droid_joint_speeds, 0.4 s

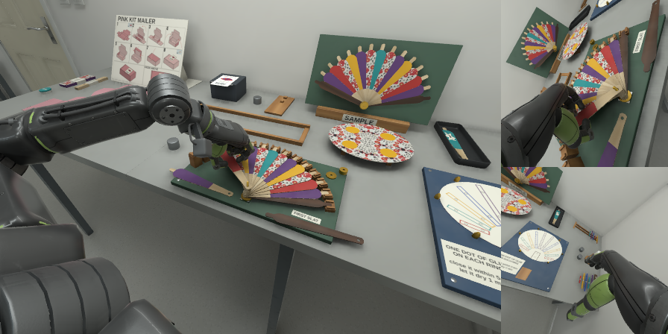R joints 143 63 -97 85 97 -98 22, 440 -385 1163, 0 0 -100, 100 0 0, 96, tips 15 -12 123, 21 106 124, 4 106 125, -13 107 122, -28 104 102. L joints 137 87 -123 127 82 -64 12, 410 331 909, 11 15 -98, -88 47 -3, 10, tips 17 -28 106, 18 -63 107, 6 -43 69, -10 -41 62, -21 -40 56. Torso joints 274. Base. Head 35 40. Camera 90 49 1253, 63 44 -64, 58 -82 0

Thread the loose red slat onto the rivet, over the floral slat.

[0.00, 0.00, 0.00, 0.00, 0.00, 0.00, 0.00, 0.00, 0.000, 0.000, 0.000, 0.000, 0.000, 0.000, 0.000, 0.000, 0.000, 0.000, 0.000, 0.000, 0.000, 0.000, 0.000, -0.02, 0.02, 0.00, -0.03, 0.04, 0.01, -0.01, 0.91, 0.000, 0.000, 0.000, 0.000, 0.000, 0.000, 0.000, 0.000, 0.000, 0.000, 0.000, 0.000, 0.000, 0.000, 0.000, 0.000, 0.000, 0.000, 0.000, 0.00, 0.00]
